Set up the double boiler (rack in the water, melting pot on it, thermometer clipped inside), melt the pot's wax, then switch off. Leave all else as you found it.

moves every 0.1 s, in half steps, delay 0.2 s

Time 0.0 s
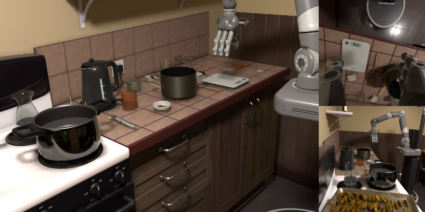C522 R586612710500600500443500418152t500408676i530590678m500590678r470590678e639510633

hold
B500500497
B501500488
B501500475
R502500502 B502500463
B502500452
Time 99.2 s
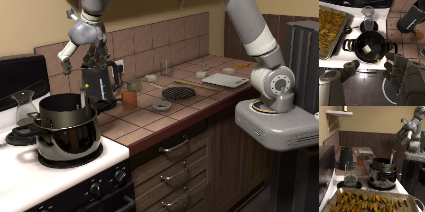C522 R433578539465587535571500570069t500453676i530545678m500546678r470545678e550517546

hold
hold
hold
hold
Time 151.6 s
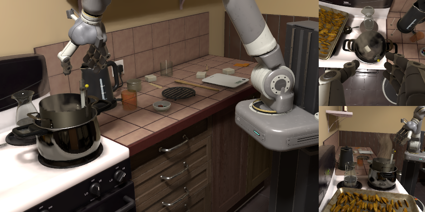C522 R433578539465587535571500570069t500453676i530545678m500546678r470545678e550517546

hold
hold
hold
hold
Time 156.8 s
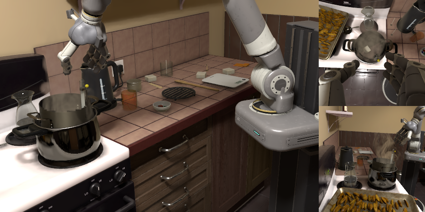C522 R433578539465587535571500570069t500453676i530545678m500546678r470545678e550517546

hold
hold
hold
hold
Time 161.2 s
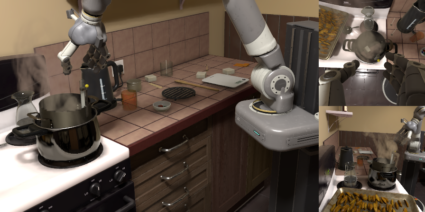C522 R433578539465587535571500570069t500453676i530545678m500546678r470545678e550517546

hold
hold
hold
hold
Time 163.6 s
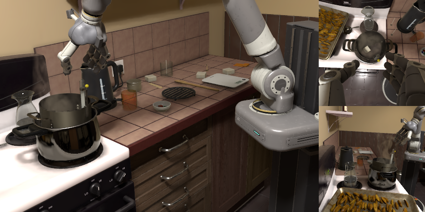C522 R433578539465587535571500570069t500453676i530545678m500546678r470545678e550517546

hold
hold
hold
hold
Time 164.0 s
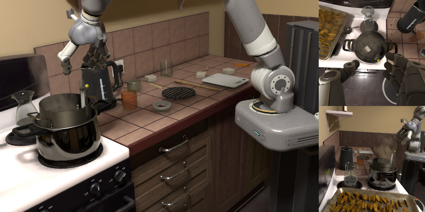C522 R433578539465587535571500570069t500453676i530545678m500546678r470545678e550517546

hold
hold
hold
hold
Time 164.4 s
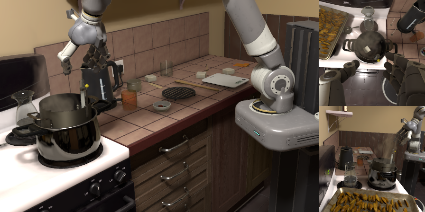C522 R433578539465587535571500570069t500453676i530545678m500546678r470545678e550517546

hold
hold
hold
hold
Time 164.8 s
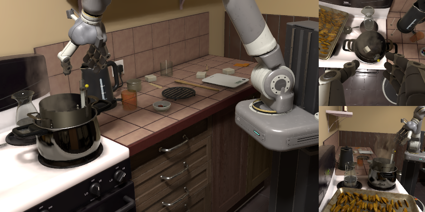C522 R433578539465587535571500570069t500453676i530545678m500546678r470545678e550517546

hold
hold
hold
hold
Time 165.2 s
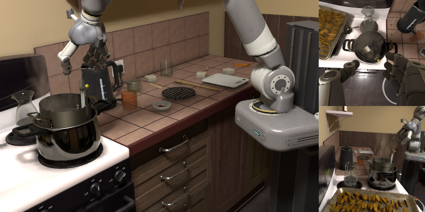C522 R433578539465587535571500570069t500453676i530545678m500546678r470545678e550517546

hold
hold
hold
hold
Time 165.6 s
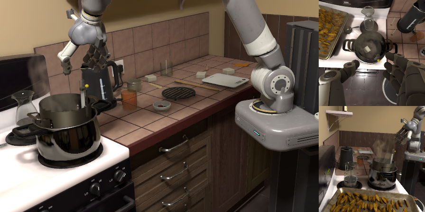C522 R433578539465587535571500570069t500453676i530545678m500546678r470545678e550517546

hold
hold
hold
hold
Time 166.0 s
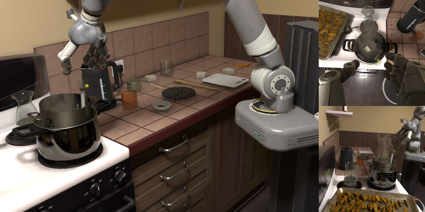C522 R433578539465587535571500570069t500453676i530545678m500546678r470545678e550517546

hold
hold
hold
hold
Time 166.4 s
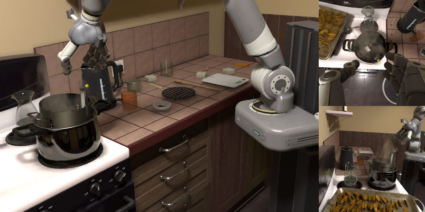C522 R433578539465587535571500570069t500453676i530545678m500546678r470545678e550517546

hold
hold
hold
hold
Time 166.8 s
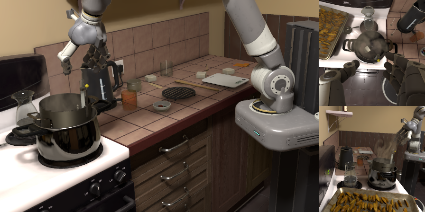C522 R433578539465587535571500570069t500453676i530545678m500546678r470545678e550517546

hold
hold
hold
hold
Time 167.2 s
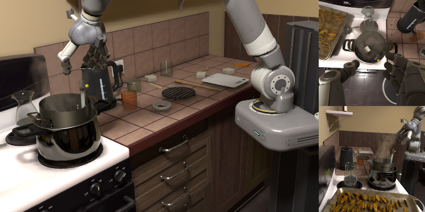C522 R433578539465587535571500570069t500453676i530545678m500546678r470545678e550517546

hold
hold
hold
hold
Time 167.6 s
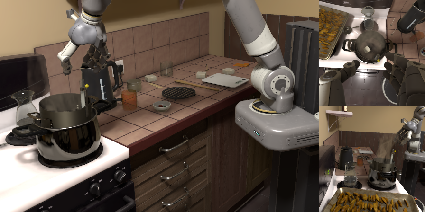C522 R433578539465587535571500570069t500453676i530545678m500546678r470545678e550517546

hold
hold
hold
hold
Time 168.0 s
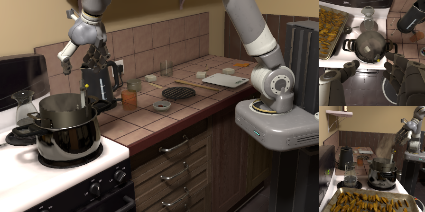C522 R433578539465587535571500570069t500453676i530545678m500546678r470545678e550517546

hold
hold
hold
hold
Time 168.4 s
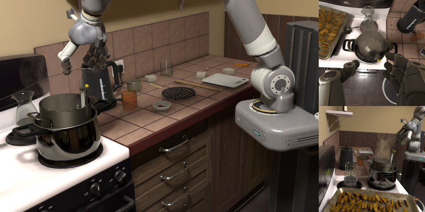C522 R433578539465587535571500570069t500453676i530545678m500546678r470545678e550517546

hold
hold
hold
hold
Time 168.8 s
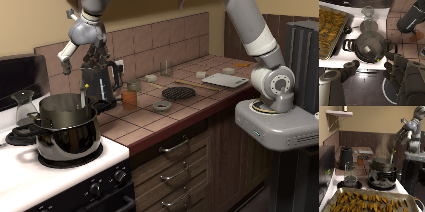C522 R433578539465587535571500570069t500453676i530545678m500546678r470545678e550517546

hold
hold
hold
hold
